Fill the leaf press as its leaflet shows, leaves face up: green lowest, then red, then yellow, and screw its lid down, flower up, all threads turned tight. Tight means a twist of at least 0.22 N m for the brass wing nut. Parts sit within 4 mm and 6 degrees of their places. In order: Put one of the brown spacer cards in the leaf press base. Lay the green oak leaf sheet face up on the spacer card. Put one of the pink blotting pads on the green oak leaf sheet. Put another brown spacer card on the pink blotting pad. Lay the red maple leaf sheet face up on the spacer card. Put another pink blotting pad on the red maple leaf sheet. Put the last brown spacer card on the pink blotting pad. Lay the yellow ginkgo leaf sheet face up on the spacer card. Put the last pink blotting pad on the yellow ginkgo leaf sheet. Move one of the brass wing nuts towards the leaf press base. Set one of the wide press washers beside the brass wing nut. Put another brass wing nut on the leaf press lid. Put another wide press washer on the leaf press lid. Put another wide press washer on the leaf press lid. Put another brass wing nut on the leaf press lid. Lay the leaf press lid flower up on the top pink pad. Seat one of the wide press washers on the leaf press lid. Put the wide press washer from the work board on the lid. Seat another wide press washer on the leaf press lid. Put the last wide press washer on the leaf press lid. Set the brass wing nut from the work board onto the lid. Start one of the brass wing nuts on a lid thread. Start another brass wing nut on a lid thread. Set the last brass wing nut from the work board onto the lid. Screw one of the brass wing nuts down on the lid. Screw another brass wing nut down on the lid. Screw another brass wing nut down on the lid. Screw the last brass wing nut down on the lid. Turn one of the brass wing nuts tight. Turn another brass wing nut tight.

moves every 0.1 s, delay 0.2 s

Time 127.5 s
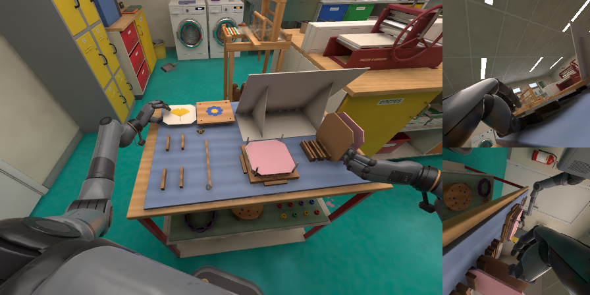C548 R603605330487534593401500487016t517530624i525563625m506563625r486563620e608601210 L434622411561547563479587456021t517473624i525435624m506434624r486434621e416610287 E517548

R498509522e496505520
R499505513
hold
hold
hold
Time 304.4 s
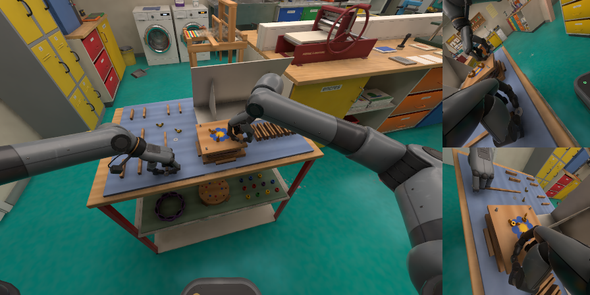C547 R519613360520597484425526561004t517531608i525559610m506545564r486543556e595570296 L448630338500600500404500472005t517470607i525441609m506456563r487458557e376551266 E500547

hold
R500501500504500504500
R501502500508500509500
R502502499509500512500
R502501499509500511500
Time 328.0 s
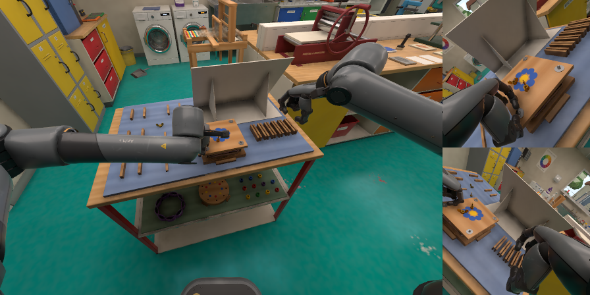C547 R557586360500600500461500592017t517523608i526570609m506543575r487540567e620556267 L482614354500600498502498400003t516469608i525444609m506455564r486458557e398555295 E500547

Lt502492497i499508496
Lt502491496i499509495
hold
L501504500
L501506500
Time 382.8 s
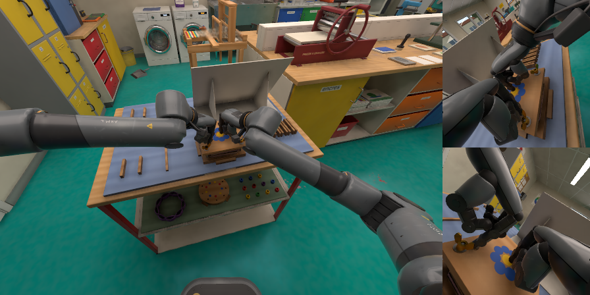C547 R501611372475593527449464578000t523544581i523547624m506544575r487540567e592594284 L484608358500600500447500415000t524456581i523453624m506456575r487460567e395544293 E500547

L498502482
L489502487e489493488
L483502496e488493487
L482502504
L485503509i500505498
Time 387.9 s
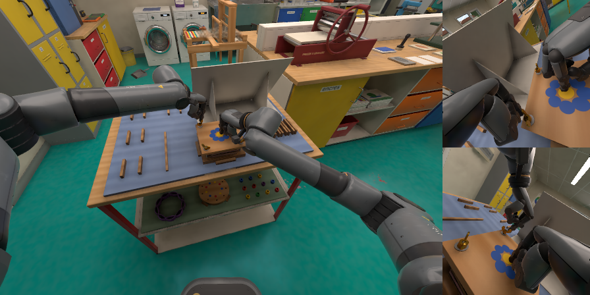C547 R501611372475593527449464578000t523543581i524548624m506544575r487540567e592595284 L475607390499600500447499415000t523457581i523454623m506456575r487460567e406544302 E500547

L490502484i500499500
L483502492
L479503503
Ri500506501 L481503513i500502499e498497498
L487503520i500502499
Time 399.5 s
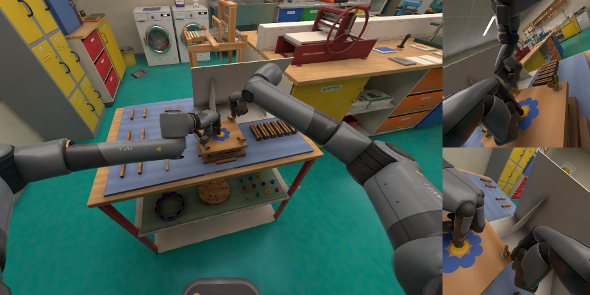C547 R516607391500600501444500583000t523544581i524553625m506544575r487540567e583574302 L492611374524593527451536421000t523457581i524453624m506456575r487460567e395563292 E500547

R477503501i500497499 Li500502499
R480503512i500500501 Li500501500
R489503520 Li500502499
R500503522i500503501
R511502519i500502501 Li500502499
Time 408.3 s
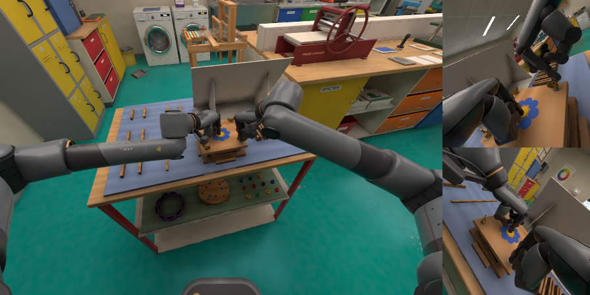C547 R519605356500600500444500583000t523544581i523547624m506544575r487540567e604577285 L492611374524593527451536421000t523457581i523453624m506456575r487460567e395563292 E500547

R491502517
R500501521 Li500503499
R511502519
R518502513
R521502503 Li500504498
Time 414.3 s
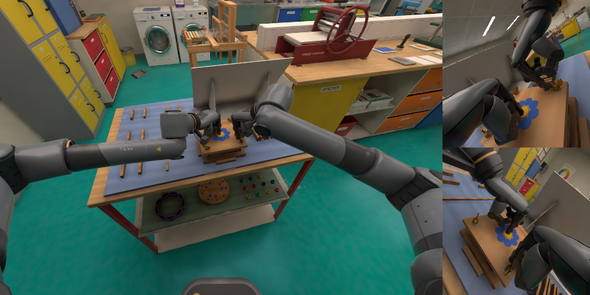C547 R517609363499600500444500583000t523543581i524548624m506544575r487540567e600579289 L493611374525593527451536421000t524457581i523453624m506456575r487460567e395563293 E500547

R517502490
R507502483i500501500
R498503482
R488502488i500499500
R481502495
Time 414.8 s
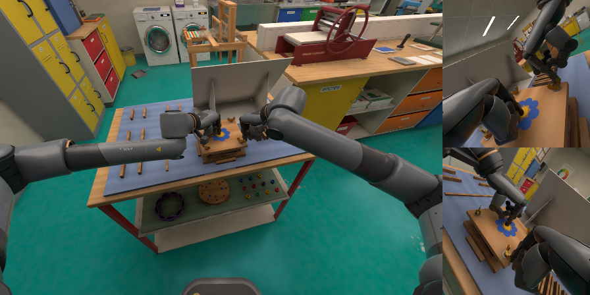C547 R523609359500600501444499583000t523543581i524549624m506544575r487540567e605578283 L492611374524593527451536421000t524457581i523453624m506456575r487460567e395563292 E500547

R481502501i500499500
R486503504
R492503506i500502501
R495503507
R497502506i500504501
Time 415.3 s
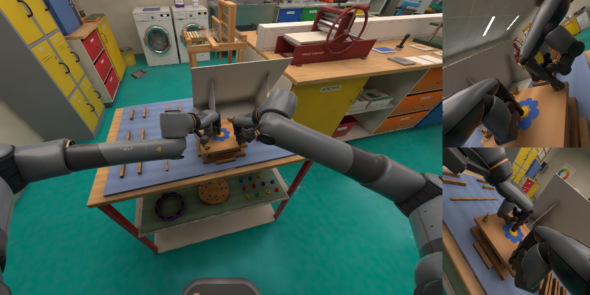C547 R517609357500600500444500583000t523543581i523544623m506544575r487540567e603580285 L492611374524593527451536421000t524457581i523453624m506456575r487460567e395563293 E500547

Ri500504502
hold
Ri500504501
R499502504i500503501
R498502507
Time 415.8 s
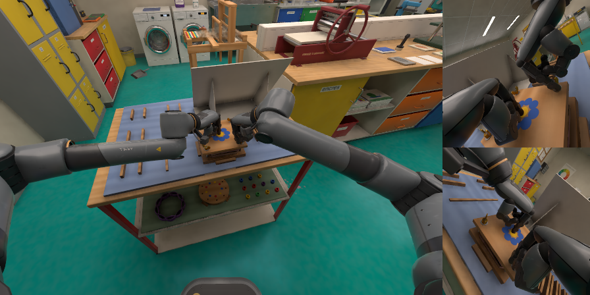C547 R516609358500600500444500583000t523544581i523545623m506544575r487540567e601580287 L492611374524593527451536421000t524457581i523453624m506456575r487460567e395563293 E500547

R497502510i500504502
R498502513
R502502515
R506502512i500506502
R509501509
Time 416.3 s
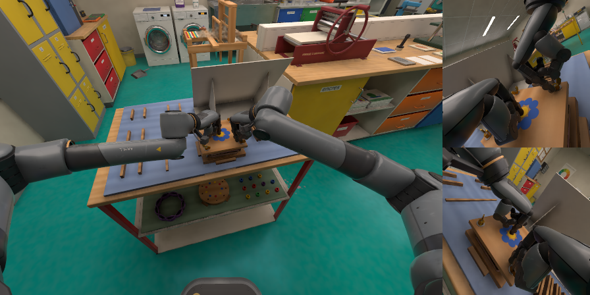C547 R515609361500600500444500583000t523544581i523545623m506544575r487540567e600580288 L492611374524593527451536421000t524457581i523453624m506456575r487460567e395563293 E500547

R511501505
R512501503i500504501
R510502503 Li499506497
R507502504
L499517502i499507497
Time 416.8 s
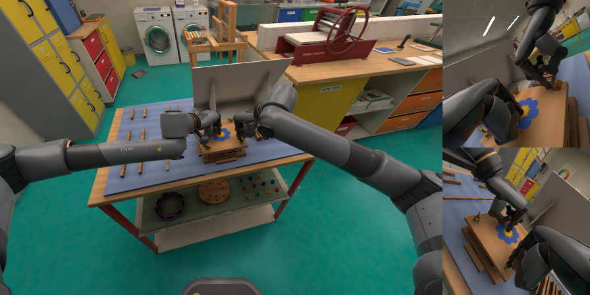C547 R519609362499600500444499583000t523544581i524551625m506544575r487540567e602579287 L493611374525593527451536421000t524456581i524452624m506456575r487460567e395563293 E500547

R505502504i500499500 Li500505498
R506502504i500498499
R511502501i500496499 Li500506497
R515502498i500497499
R513503499i499493498 Li500505498
Li500504499
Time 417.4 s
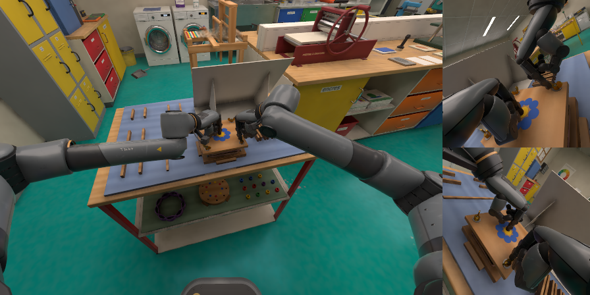C547 R520609362499600500444499583000t523544581i524555626m506544575r487540567e603579286 L493611374525593527451536421000t524456581i524452624m506456575r487460567e396563293 E500547

Ri499488497 L498517501
Ri499486496 Li499507497
Ri499485495 Li499508496
R507504501i499483495 Li499509496
R507505499i498481494 Li499509496
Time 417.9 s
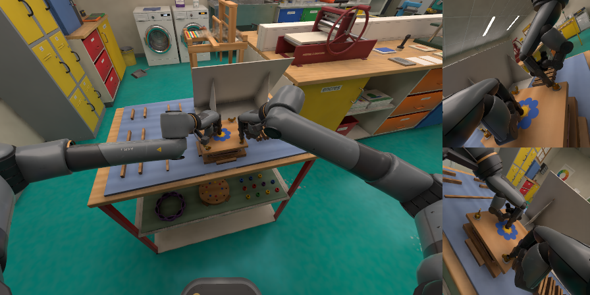C547 R522608361499600501444499583000t523544581i524559627m506544575r487540567e605578284 L493611373525593527451536421000t524456581i524452624m506456575r487460567e396563293 E500547

Ri498480493 L497517501i499507497
Ri498478492 Li499508497
Ri498478492
Ri498478492 Li499509496
Ri498477491 Li499508497
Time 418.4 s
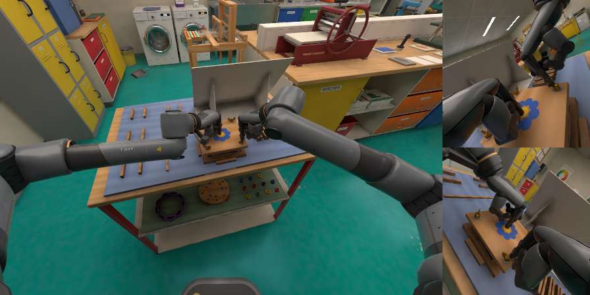C547 R522608360499600501444498583000t523544581i524557627m506544575r487540567e605579283 L493611373525593527451536421000t524456581i523453624m506456575r487460567e396563292 E500547

R505505500i498476490
R502504505i498475490
R501504509i498475489 Li499506497
R502503507i498475488 Li499507497
R505502500i498478489
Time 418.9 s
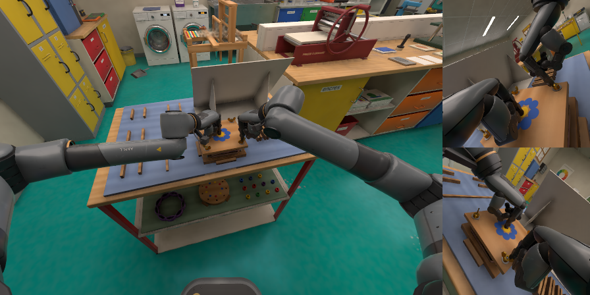C547 R522609361499600501444499583000t523544581i524552625m506544575r487540567e604579284 L493611373525593527451536421000t523457581i523454623m506456575r487460567e395563292 E500547

R509501489e510495492 L498516501
R511501483
R508502486
Li499507497
Ri499482489
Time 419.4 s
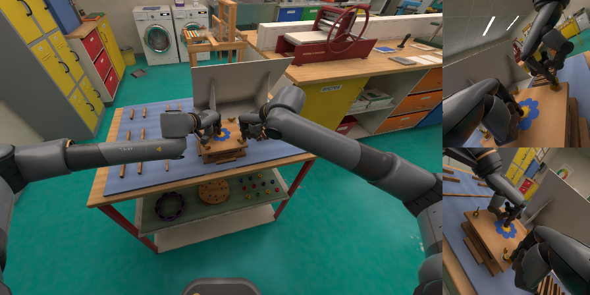C547 R523609360499600501445499583000t523543581i524548624m506544575r487540567e606577283 L493611373525593527451536421000t523457581i523455623m506456575r487460567e395563292 E500547

R497501500i500494497 Li500506497
Ri501506503 L498516501
R499502502 Li500505498
R496502499i500504502 L497517500
R491503496i500505502
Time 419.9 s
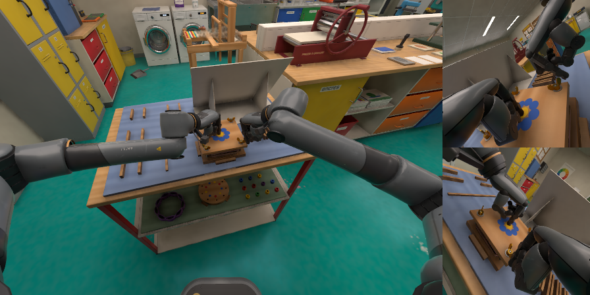C547 R524609358500600500444500583000t523542581i523540621m506544575r487540567e606577282 L493611374525593527451536421000t523457581i523454623m506456575r487460567e395563293 E500547

R486504496
R485503499i500504501
R488502502
R491502505i500501500 L499516502
R493502509 L498516502
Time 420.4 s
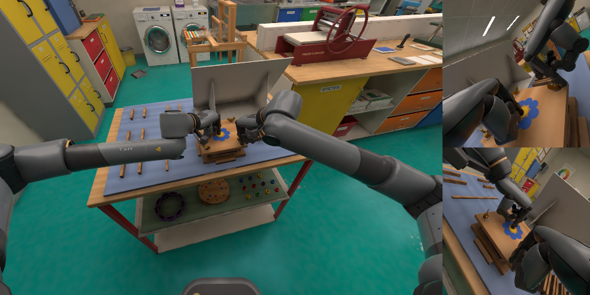C547 R519609356500600500444500583000t523543581i523547624m506544575r487540567e604579284 L492611374525593527451536421000t524457581i523453624m506456575r487460567e395563292 E500547

R494503512
R495503510
Li500505497
hold
hold
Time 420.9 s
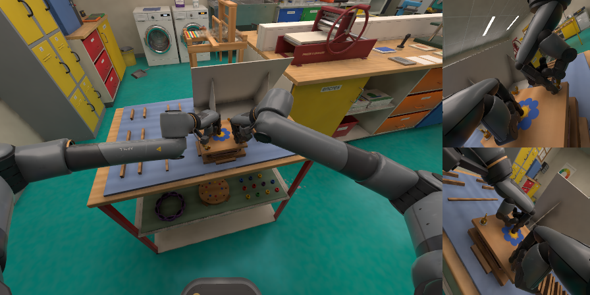C547 R515610359500600500444500583000t523543581i523547624m506544575r487540567e601580287 L493611374525593527451536421000t523457581i523453624m506456575r487460567e395563292 E500547

R502502509 Li500502499
R504501513 Li500501500
R504501512 Li499506498
Ri500502501 Li499508497
hold
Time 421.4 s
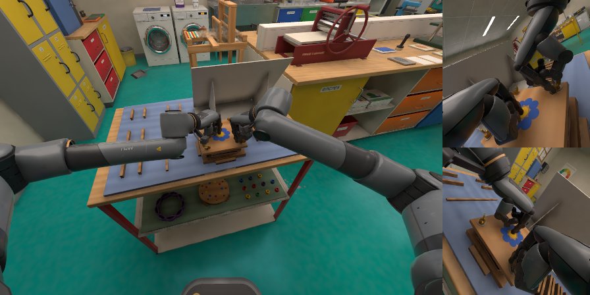C547 R515610361499600500444500583000t523542581i523544623m506544575r487540567e600580288 L493611374525593527451536421000t524456581i524451624m506456575r487460567e395563293 E500547

Li499507497
R503501507i500505502
R501500505i500506502
R498500503i501507502
R498500503
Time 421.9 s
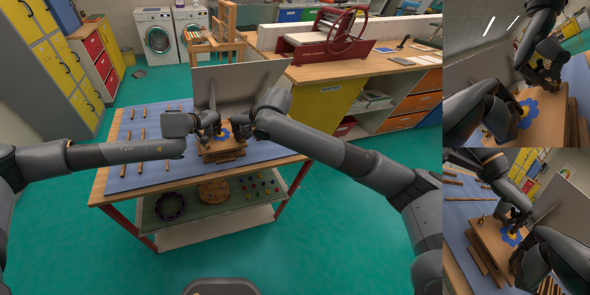C547 R515610361499600500444500583000t523543581i523543622m506544575r487540567e600580288 L493611374525593527451536421000t524456581i524452624m506456575r487460567e395563293 E500547

R500501504i500506502
R507502508 Li500506498
R513502513
R514502514 Li499508497
hold
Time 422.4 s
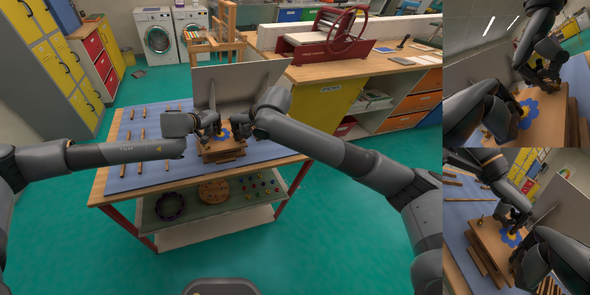C547 R516609362499600500443499582000t523543581i524548624m506544575r487540567e600579289 L493611374525593527451536421000t524456581i524452624m506456575r487460567e395563293 E500547

Ri500503501
Ri500502501 L499516502i499509496
hold
R511502506 Li499510496
R517500503i500501500
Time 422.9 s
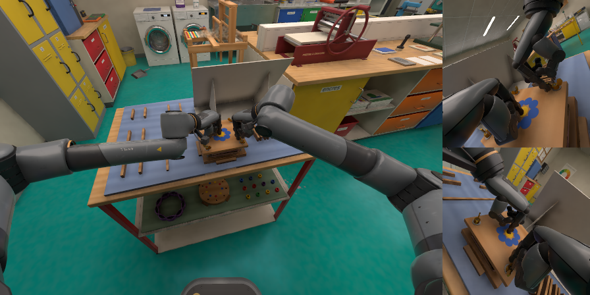C547 R517609363499600500443500582000t523544581i524548624m506544575r487540567e601579288 L493611374525593527451536421000t524456581i524452624m506456575r487460567e396563293 E500547

R518500502i500501500
Ri500498499
Ri499493498
hold
R511502508i499489497
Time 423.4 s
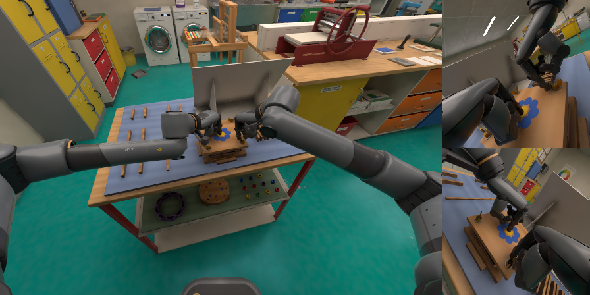C547 R520609361498600500443499582000t523544581i524558627m506544575r487540567e603579286 L493611374525593527451536421000t524456581i524452624m506456575r487460567e396563293 E500547

R512502508
R514502507i499489497
R515502507i499488496
Ri499486496
Ri499484495
Ri499483494
Ri498482494
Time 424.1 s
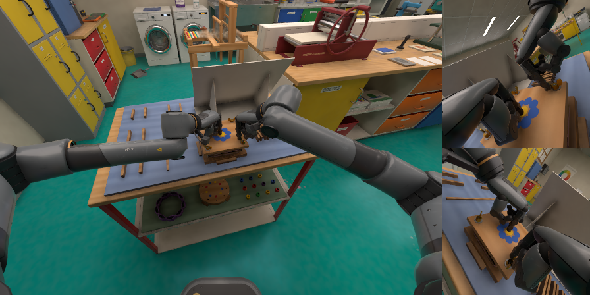C547 R520609361498600500442499582000t523544581i524558627m506544575r487540567e604578286 L494611374525593527451536421000t524457581i524452624m506456575r487460567e396563293 E500547

R509503508i498481493
R502503510i498480493
R497499510i498480492 Li499510496
R496492508i498482492 L497516502
R497486513i499483492
R498484524
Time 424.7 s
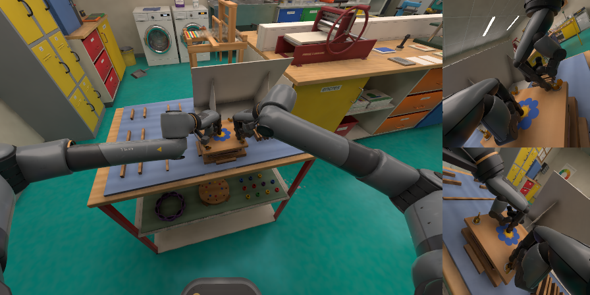C547 R517609363499600500443500582000t523544581i524548624m506544575r487540567e601579288 L493611374525593527451536421000t523457581i523454623m506456575r487460567e396563293 E500547

R497490538i500495498
R494497549i500503501 L497516501i499507497
R495504549i500504502
R496509540i500504502
R498513527i500502501 Li499507497
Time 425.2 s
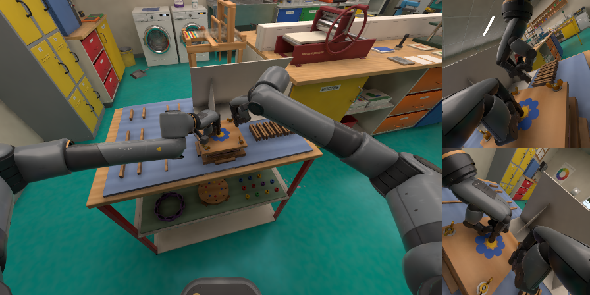C547 R515603378500600500444500583000t523542581i523543622m506544575r487540567e591575297 L492611374524593527451536421000t523457581i523454623m506456575r487460567e395563292 E500547

R499516513 Li499506497
R496515503
R490509499 L497516501i500506497
R486504501
R486502506 L498516501
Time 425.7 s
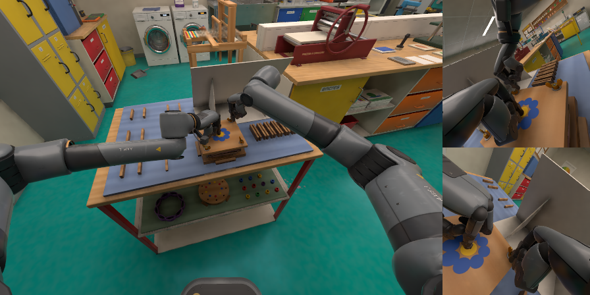C547 R514608389499600500444500583000t523544581i524548624m506544575r487540567e583575301 L492611373525593527451536421000t523457581i523454623m506456575r487460567e395563292 E500547

R490502512 Li500505498
R493502515e488492508
R499502515i500502501e491492507
R504502512i500502501
R508501508i500502501
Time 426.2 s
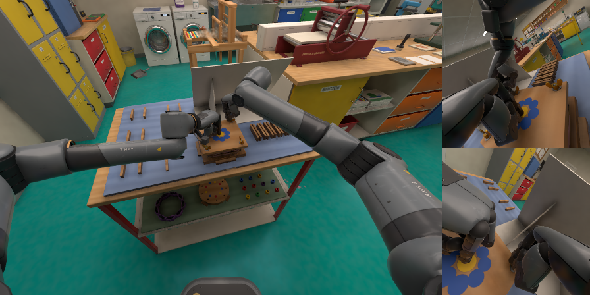C547 R508609392500600500444500583000t523543581i523545623m506544575r487540567e578574304 L493612374524593527451536421000t523457581i523454623m506456575r487460567e395563293 E500547

R511501506i500503501 Li500504498
R509501505 L497516502i500503498
hold
R504502503 Li500502499
R505502503i500499500 L498516502
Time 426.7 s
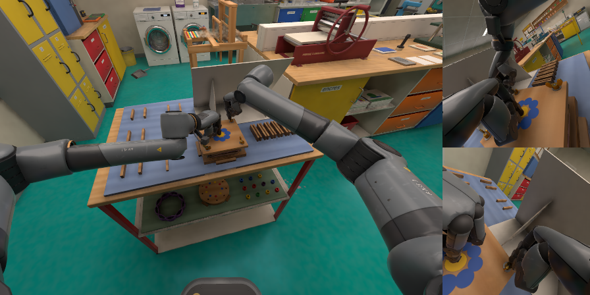C547 R511609395499600500444499583000t523543581i524548624m506544575r487540567e578573304 L493612374525593527451536421000t523457581i523453623m506456575r487460567e395563293 E500547

Li500501499
R509502502i500498499
R515502500 Li500500499
R516502499i500498499 Li500499500
Ri499491497
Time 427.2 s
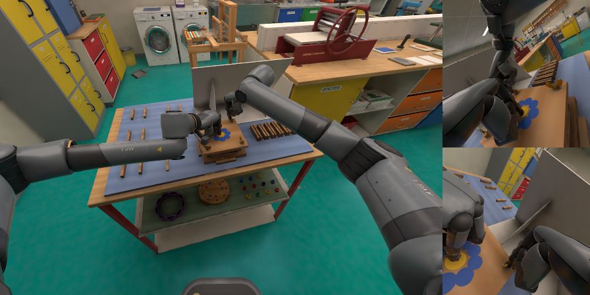C547 R512609395499600500444499583000t523544581i524551625m506544575r487540567e579573304 L493612374525593527451536421000t523457581i523453623m506456575r487460567e396563293 E500547

Li500498500
Ri499485495
Li500497501
Ri499486495
R507504501i499485495 Li500496501
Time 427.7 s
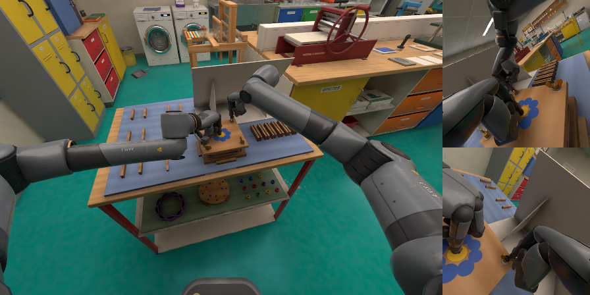C547 R514608394499600501444499583000t523544581i524556626m506544575r487540567e582574303 L493612373525593527451536421000t523457581i523453624m506456575r487460567e396563293 E500547

R510504497i499484494
R511503495i499483494
Ri498481493 Li500495501
R506504499i498479492 L497516502
Ri498478492 Li501494501
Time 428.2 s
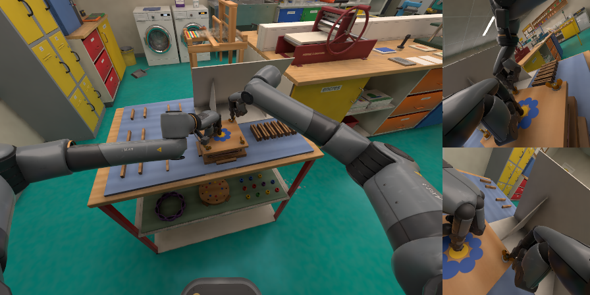C547 R515608392499600501444498583000t523544581i524557627m506544575r487540567e583574302 L493612373525593527451536421000t523457581i523453624m506456575r487460567e396563292 E500547

Ri498477491
R506504498i498476490 Li501494501
R505504495i498476490
R504504491i498475489 Li501493502
R503504491i498474489
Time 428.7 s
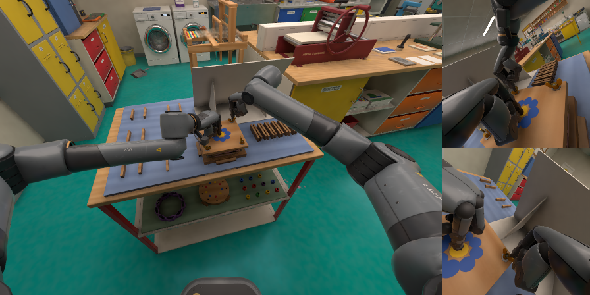C547 R516608392499600501444498583000t523544581i524555626m506544575r487540567e584574302 L493612373525593527451536421000t523457581i524452624m506456575r487460567e395563292 E500547

Ri498473488
hold
R499502498i499482490 L499516502i501492502
R498502501i499494497 L499516502i501492502
R497503502i500503501 Li501492502
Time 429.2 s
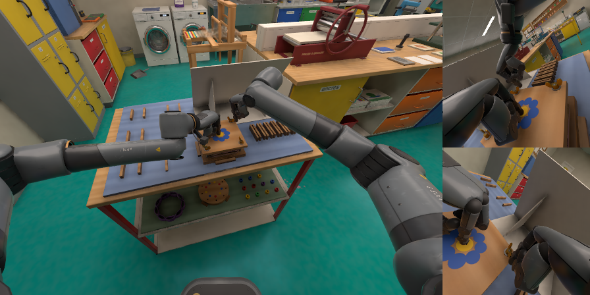C547 R516609390499600501445499583000t523542581i523541621m506544575r487540567e585575301 L492612373524593527451536421000t523457581i524452624m506456575r487460567e395563292 E500547

R492504501i500505502 L499515503
R489505500499500500500i500505502 Li501492502
Ri500506502
Ri501507503
Li501492502
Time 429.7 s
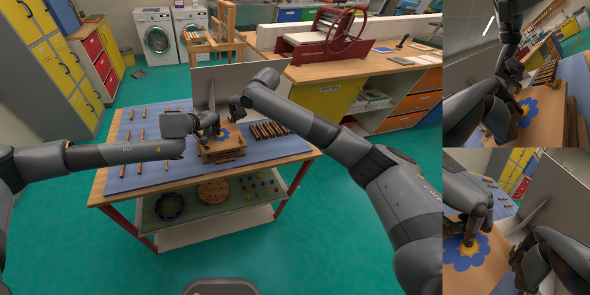C547 R514609389500600500444500583000t523542581i523541621m506544575r487540567e583575302 L492612374524593527451536420000t523457581i524451624m506456575r487460567e394563293 E500547

Ri500501500
R502503502 L499515504
R500503503
R493503506i500499500
R487504508
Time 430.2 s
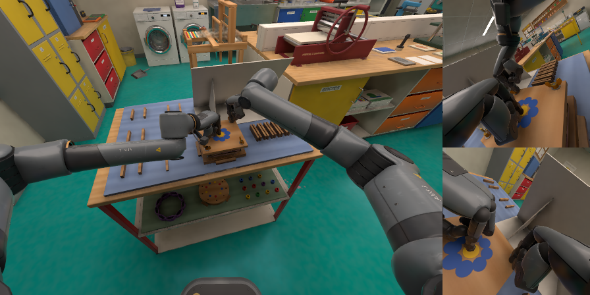C547 R513609389500600500444500583000t523544581i523547624m506544575r487540567e583575302 L492612373524593527451536421000t524457581i524451624m506456575r487460567e395563293 E500547

R489504507i500500501
Ri500502501
R500502504
Ri500499500 Li501491502
Ri500500501
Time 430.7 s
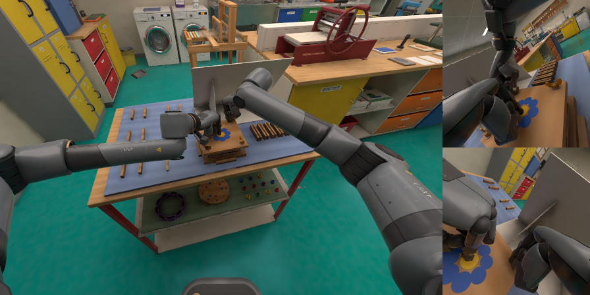C547 R509610391500600500444500583000t523544581i523546623m506544575r487540567e580575303 L493612373525593527451536421000t524457581i524451624m506456575r487460567e395563293 E500547

R499503509
R499503515
R499502513
hold
hold
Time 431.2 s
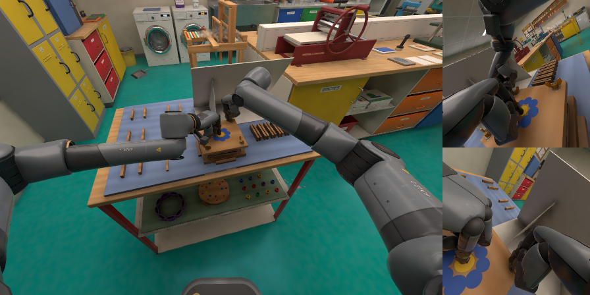C547 R508610393500600500444500583000t523543581i523545623m506544575r487540567e577575305 L492612373524593527451536421000t524457581i524451624m506456575r487460567e395563293 E500547

R500501504
R498501502
Ri500503501
R501502503i500503501
R507502508i500501500
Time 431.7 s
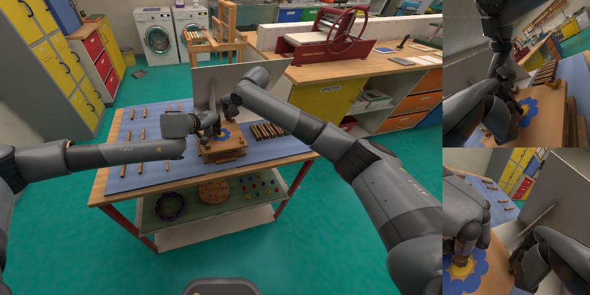C547 R508610393500600500444500583000t523543581i523546623m506544575r487540567e577574305 L492612373524593527451536421000t524456581i524451625m506456575r487460567e395563293 E500547

R512502513
R512502512
Ri500503501
L499515504i501493501
R509503507 L500515504
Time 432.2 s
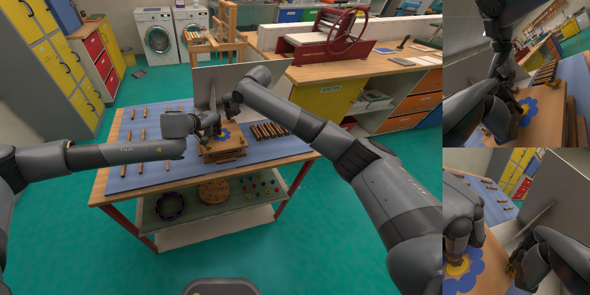C547 R509610395499600500444500583000t523543581i523546624m506544575r487540567e577574305 L493612373525593527451536421000t524456581i524449625m506456575r487460567e396563293 E500547

Ri500502501 Li501494501
hold
R512502506i500501500
R516501505 Li500494501
R516501505
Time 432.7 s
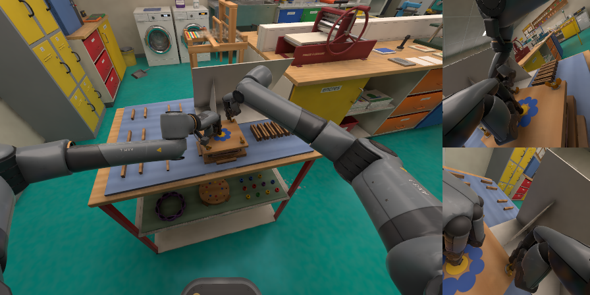C547 R510610395499600500444500583000t523544581i524547624m506544575r487540567e577574305 L493612373525593527451536421000t524456581i524449625m506456575r487460567e396563293 E500547

R514501506i500494498 Li500495501
R512502507i500494498
hold
Ri499491497
R511502507i499490496
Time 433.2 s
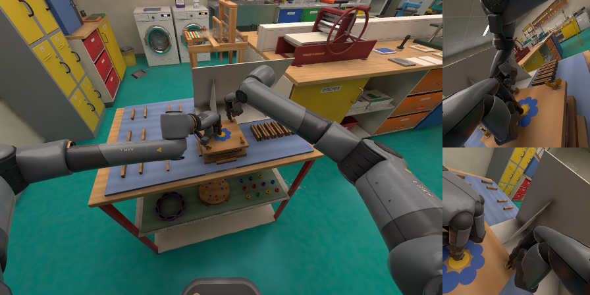C547 R512609394499600500443500582000t523544581i524554626m506544575r487540567e579574304 L493612373525593527451536421000t524456581i524450625m506456575r487460567e396563293 E500547

R505502507i499489496
R498503507
R498502506i499489496 Li500495501
Ri499491497 L499515503
R511501502i500494498
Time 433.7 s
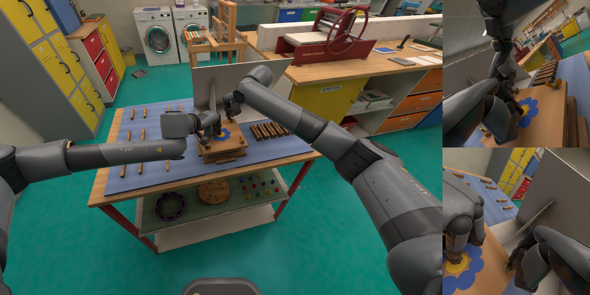C547 R510609395499600500444500583000t523544581i524547624m506544575r487540567e577574305 L493612373525593527451536421000t524456581i524451624m506456575r487460567e395563293 E500547

R521501500i500495498
R521501501500500499500 L499515503i501493501
R518502504i499491497 L500515503
Ri499487495 L499515504
R515503506i499485495 L500515504
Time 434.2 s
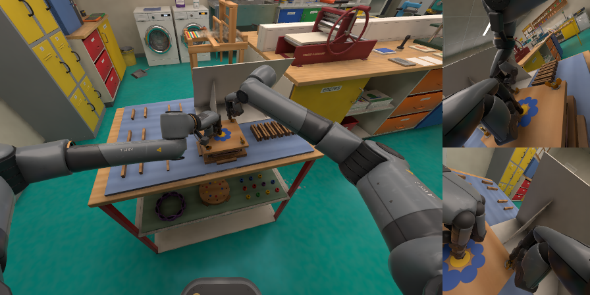C547 R512609394499600500443499582000t523544581i524555626m506544575r487540567e580574304 L493612373525593527451536421000t524456581i524449625m506456575r487460567e396563293 E500547

L500514504
R508504507i499485495 L500505503i500496501
R501504509 L500494503
R498498508i499484494 L500483503
R497490504i499488495 L497476503499500502500i500499500
